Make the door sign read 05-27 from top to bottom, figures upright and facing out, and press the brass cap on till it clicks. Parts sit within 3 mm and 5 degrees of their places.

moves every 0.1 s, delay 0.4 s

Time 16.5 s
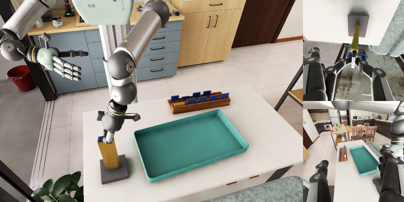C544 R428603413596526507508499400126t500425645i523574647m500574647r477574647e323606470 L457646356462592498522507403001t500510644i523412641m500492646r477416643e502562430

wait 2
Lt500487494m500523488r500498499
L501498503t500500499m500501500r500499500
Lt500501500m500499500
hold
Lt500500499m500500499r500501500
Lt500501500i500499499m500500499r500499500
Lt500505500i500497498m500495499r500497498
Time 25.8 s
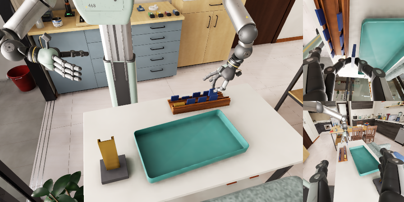C544 R429603412596526507508499400126t500425645i523574647m500574647r477574647e323605470 L580664447462592492524501403001t500509644i523416643m500490646r477417643e584560514

L455487470e495500470
L455487470
L454486470
L456487471501500500500
L456487470
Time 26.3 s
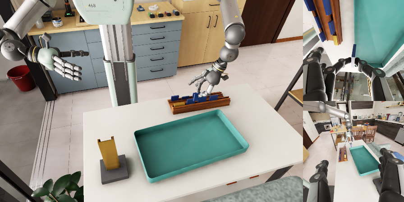C544 R429603413596526507507499400126t500425645i523574647m500574647r477574647e323605470 L556657429461592493524502403001t500509644i523421645m500490646r477422645e583561503

L455487470e484499460
L455487470500500501500e481497461
L454486470
L454486470
L456487471500500500500
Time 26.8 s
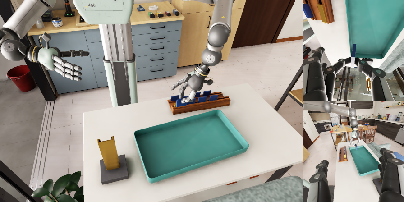C544 R429603413596526507508498400126t500425645i523574647m500574647r477574647e323605470 L532650412461592494524504403001t500509644i523422645m500490646r477422645e578562484

L455486470
L455487471
L455487470500500500500
L456487471501500500500
L455486470
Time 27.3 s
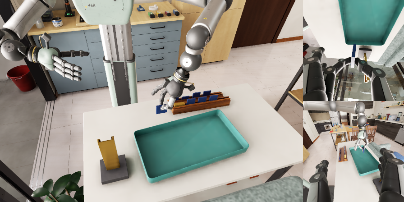C544 R429603413596526507508499400126t500425645i523574647m500574647r477574647e323605470 L508643394461592494524504403001t500509644i523422645m500490646r477422645e566561464

L456487471
L456489471500500500500
L457492472
L459497473
L465501477
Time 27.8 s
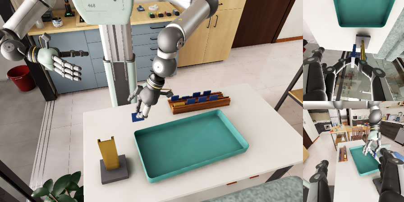C544 R429603413596526507508499400126t500425645i523574647m500574647r477574647e323605470 L484637376460592496523506403001t500509644i523422645m500490646r477422645e546559445

L472503482
L483503488
L492501495
L498500500
hold
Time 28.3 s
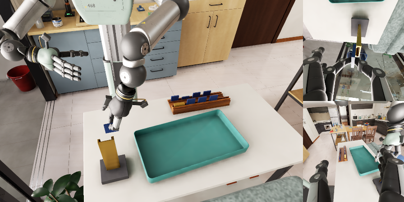C544 R428603412596526507508499400126t500425645i523574647m500574647r477574647e323605470 L461634360460592497523507403001t500509644i523422645m500490646r477422645e516556432

hold
hold
hold
hold
hold
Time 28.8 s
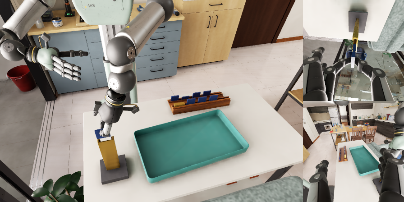C544 R428603413596526507508498400126t500425645i523574647m500574647r477574647e323605470 L456635356460592496523506403001t500509644i523422645m500490646r477422645e505557430

L502500504
L503500505
hold
hold
hold
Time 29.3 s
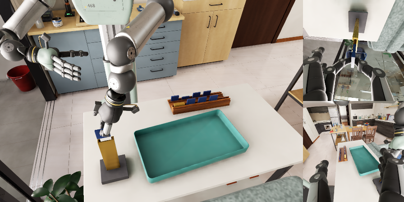C544 R428603413596526507508499400126t500425645i523574647m500574647r477574647e323605470 L456635356460592496523506403001t500509644i523422645m500490646r477422645e506557430

hold
L501503503501501501500
L502506502502501501500
L502507502
L501507502
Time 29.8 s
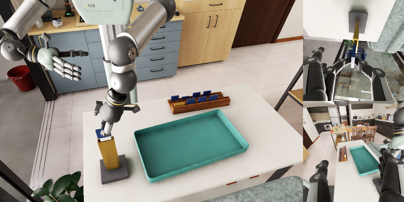C544 R428603413596526507508499400126t500425645i523574647m500574647r477574647e323605470 L456636356460592496524506403001t500509644i523422645m500490646r477422645e507557430

L502507503
L501507503
L501509503
L501511504
L501511504
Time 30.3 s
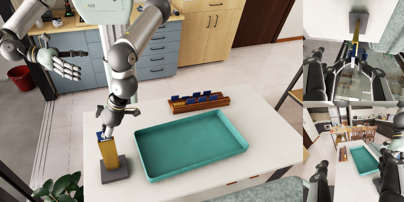C544 R428603412596526507508499400126t500425645i523574647m500574647r477574647e323605470 L457639356460591498523508403001t500509644i523422645m500490646r477422645e503559430

L501508503
L501504503
hold
hold
hold
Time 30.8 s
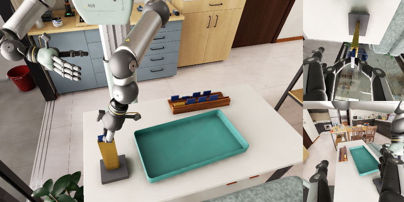C544 R428603413596526507508499400126t500425645i523574647m500574647r477574647e323605470 L457645356460591498523508403001t500509643i523422645m500490646r477422645e502562430

hold
Lt500487494m500522489
L501498503t500501500m500501500
Lm500499500
hold
Lt500500499m500500499
Lt500501499m500500499
Lt500505500i500498499m500496500r500498499
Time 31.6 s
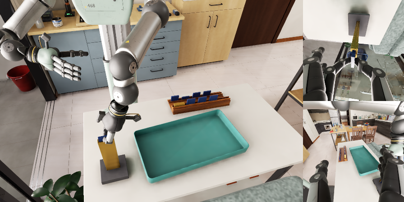C544 R428603413596526507508499400126t500425645i523574647m500574647r477574647e323605470 L457646356460591498523508403003t500510644i523422645m500490646r477422645e502563430

Lt500509501i500487493m500493500r500487493
Li500486492r500486492
Li500486492m500497500r500486492
L502497505i500488491r500487491
L504494507i500490492r500489492
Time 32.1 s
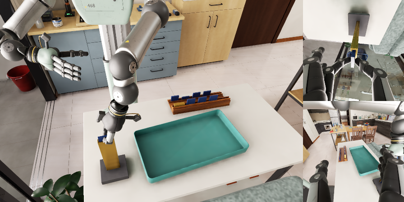C544 R428603413596526507508499400126t500425645i523574647m500574647r477574647e323605470 L457646356460591498523508403008t500512643i523422645m500487646r477422645e501563430

L510489514i500495496
L517486522i500493493r500496496
L526492531i500494494e556499512
L532503538i500496496e558505517
L534511541500500500500i500498498e555509523
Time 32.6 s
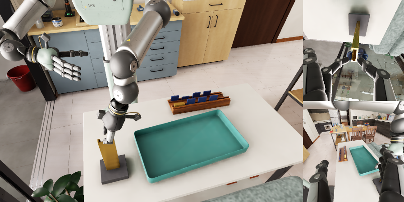C544 R428603413596526507508499400126t500425645i523574647m500574647r477574647e323605470 L457645357460592498523508403021t500520645i523404634m500481646r477402633e504562430

L534514542499500500500
L532515542
L533515542i500498498
L533515542500501500500
L532514541
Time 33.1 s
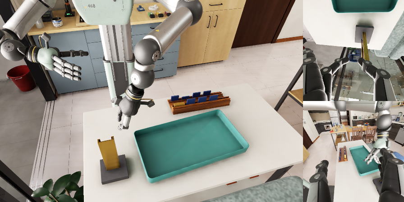C544 R429603413596526507508498400126t500425645i523574647m500574647r477574647e323606470 L471644373460592497523507403021t500520645i523401632m500481646r477398629e535563439

L533514541499500499500i500495495
L533514541
L533515541
L533515540
L533515541500500500500
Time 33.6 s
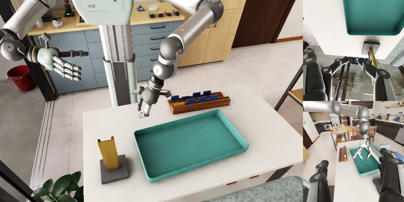C544 R429603413596526507508499400126t500425645i523574647m500574647r477574647e323606470 L489652396461592496523506403021t500520645i523403634m500481646r477398629e559568457

L533515541499500499500
L533515542
L532514541
L532514540499500500500
L533515541
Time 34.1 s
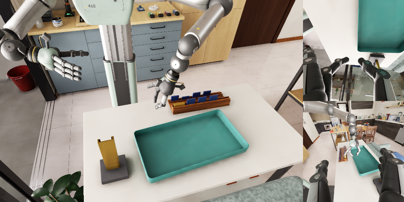C544 R429603413596526507508499400126t500425645i523574647m500574647r477574647e323606470 L506661418461592495523504403021t500520645i523402633m500481646r477398629e575569479

L534515541
L533514541499501499500
L533515542
L532514540
L532517540499500499500
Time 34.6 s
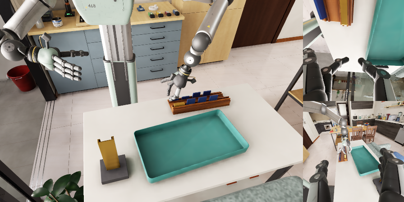C544 R429603413596526507508499400126t500425645i523574647m500574647r477574647e323606470 L525669441462592493523502403021t500520645i523402633m500481646r477398629e583565502

L530520539
L527525534
L522530528
L515530520
L509524512
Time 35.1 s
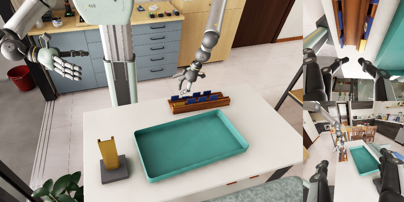C544 R429603413596526507508499400126t500425645i523574647m500574647r477574647e323606470 L543678463463593492522501402021t500520645i523402633m500481646r477398629e584558520

L504516507
L501508504
L499503502
hold
hold
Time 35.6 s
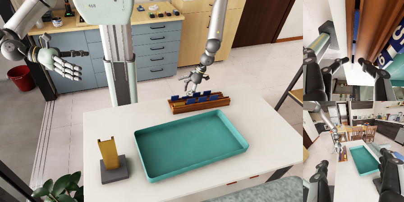C544 R429603413596526507507499400126t500425645i523574647m500574647r477574647e323606470 L553693476463593492522500402021t500520645i523402633m500481646r477398629e584560519

hold
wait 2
L498498499
L497498498
hold
hold
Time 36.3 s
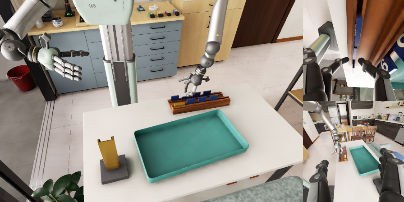C544 R429603413596526507508499400126t500425645i523574647m500574647r477574647e323606470 L554696477464593492522500402021t500520645i523402633m500481646r477398629e584561518

hold
L499504501499499500500
L499509501t500499500
L499512501t500496500m500504500
L499513501
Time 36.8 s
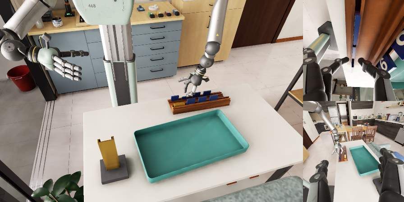C544 R429603413596526507508499400126t500425645i523574647m500574647r477574647e323606470 L553695476464593492522500402021t500520645i523402633m500481646r477398629e584561518

L499510501t500496500
L499506501t500496500m500504500
L499502501t500496500m500504500
Lt500496500m500504500
Lt500496500m500504500
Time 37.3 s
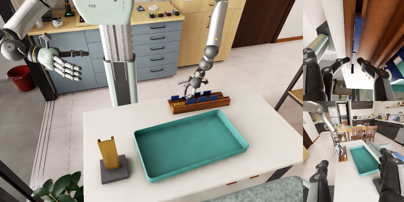C544 R429603413596526507507499400126t500425645i523574647m500574647r477574647e323606470 L553701476463593491523500403015t500517645i523402633m500484646r477398629e584565515

Lt500496500m500504500
Lt500500501m500500501
Lt500491496i500497497m500515493r500502502
Lt500481490i500499500m500530482r500505504
L499496501t500473483i500503502m500538472r500506505
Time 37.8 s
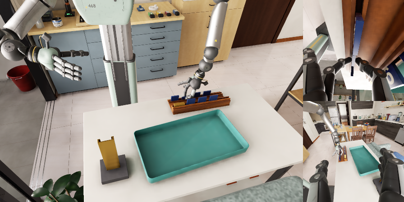C544 R429603413596526507508498400126t500425645i523574647m500574647r477574647e323606470 L553702476464593491523500403006t500513645i523402633m500489646r477398629e584566513

L499491501t500474484i500505504m500537474r500506505
L499479500t500474485i500506505m500537474r500506505
L496469496i500507505r500507505
L488463487i500505503r500507504
L478463477501500500500i500503502r500507504
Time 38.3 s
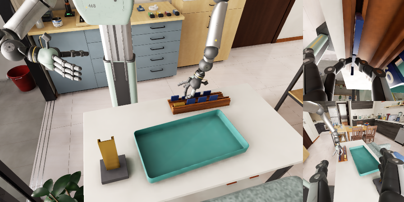C544 R429603413596526507508499400126t500425645i523574647m500574647r477574647e323606470 L553701476464593491523500403001t500510644i523404635m500491645r477402633e584566514

L471469467i500504502r500507504
L467477461i500504503r500507504
L466480460501500501500i500504502r500507504
L465480460r500507503
L466481461501500500500i500499499
